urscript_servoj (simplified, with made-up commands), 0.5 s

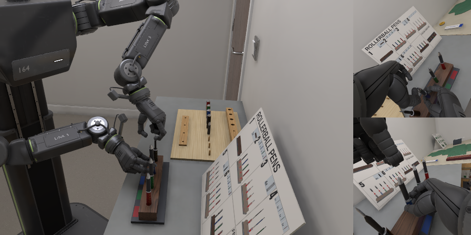R joints 21 10 -65 95 -36 -65 141, 505 69 72, 58 62 -53, 73 -69 0, 7, tips 13 28 105, 21 47 106, 5 48 105, -8 36 47, -18 35 43. L joints 109 24 -131 116 48 -57 123, 505 69 166, 0 -14 -99, -99 -17 2, 11, tips 14 -22 91, 14 -57 92, 5 -36 62, -9 -34 55, -18 -33 50. Torso joints 800. Base. Camera 977 -480 616, -51 73 -46, 81 58 2
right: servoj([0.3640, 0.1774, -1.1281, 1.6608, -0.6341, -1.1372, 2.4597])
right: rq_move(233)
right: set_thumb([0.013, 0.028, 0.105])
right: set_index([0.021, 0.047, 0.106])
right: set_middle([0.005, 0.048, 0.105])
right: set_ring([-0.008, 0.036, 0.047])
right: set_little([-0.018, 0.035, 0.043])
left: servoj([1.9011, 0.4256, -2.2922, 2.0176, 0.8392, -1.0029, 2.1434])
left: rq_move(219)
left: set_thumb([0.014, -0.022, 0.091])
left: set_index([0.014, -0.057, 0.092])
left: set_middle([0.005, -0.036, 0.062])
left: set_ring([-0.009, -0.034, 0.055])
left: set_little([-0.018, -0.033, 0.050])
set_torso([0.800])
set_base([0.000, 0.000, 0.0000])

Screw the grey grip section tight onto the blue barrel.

right: servoj([0.3624, 0.1799, -1.1287, 1.6650, -0.6352, -1.1374, 2.4602])
right: rq_move(255)
right: set_thumb([0.015, 0.047, 0.098])
right: set_index([0.018, 0.037, 0.102])
right: set_middle([0.005, 0.039, 0.101])
right: set_ring([-0.009, 0.035, 0.047])
left: servoj([1.8622, 0.2795, -2.2637, 1.9291, 1.0156, -1.2487, 2.2476])
left: set_index([0.014, -0.056, 0.092])
set_base([0.000, 0.000, -0.0004])
